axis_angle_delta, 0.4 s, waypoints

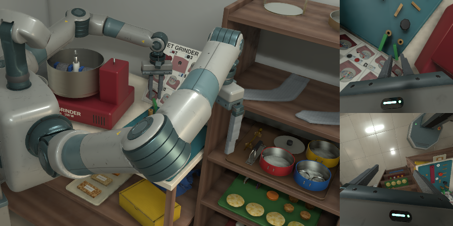R 400 -452 385, 0 0 -100, 0 100 0, 128. L 699 213 85, -1 1 -100, -91 42 1, 28. Base. Camera -260 -1080 1012, 54 66 -53, 80 -60 7

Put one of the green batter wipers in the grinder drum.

right position: 0.0 0.0 0.0
left position: 0.0 0.0 -3.0; rotation: 0.27 0.95 0.17 0.2
base: 0.0 0.0 0.0
